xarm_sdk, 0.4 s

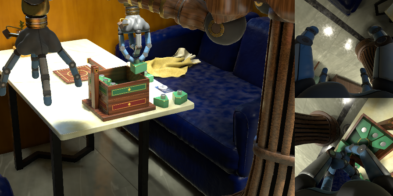R 565 -29 241, -21 16 -97, 72 -64 -26, 0, tips 0 13 157, 18 0 178, 0 -25 113, -19 0 178. L 490 644 358, 0 0 -100, 77 -64 0, 195, tips 0 110 179, 110 0 179, 0 -110 179, -110 0 179. Base. Camera -433 1657 895, 45 -80 -39, -87 -49 2
right.set_servo_cartesian([564.7, -29.3, 240.7, -164.9, 1.0, 48.9])
right.set_gripper_position(0)
right.move_thumb(0.0, 13.0, 156.6)
right.move_index(18.1, -0.1, 178.3)
right.move_middle(0.1, -24.8, 112.9)
right.move_ring(-19.0, 0.1, 178.3)
left.set_servo_cartesian([489.5, 643.7, 357.9, -179.7, -0.1, 50.0])
left.set_gripper_position(850)
left.move_thumb(0.0, 109.7, 178.9)
left.move_index(109.8, 0.0, 178.8)
left.move_middle(0.0, -109.8, 178.8)
left.move_ring(-109.8, 0.0, 178.8)
base.move(0.0, 0.0, 0.0)

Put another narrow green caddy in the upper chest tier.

right.set_servo_cartesian([599.1, 3.1, 214.3, -165.0, 0.3, 35.6])
right.set_gripper_position(1)
right.move_thumb(0.0, 14.1, 155.7)
right.move_index(8.3, -0.1, 173.0)
right.move_middle(0.1, -25.8, 113.1)
right.move_ring(-9.3, 0.1, 173.5)
left.set_servo_cartesian([489.5, 644.2, 357.2, -179.7, 0.0, 50.0])
base.move(-0.1, 0.0, 0.0)
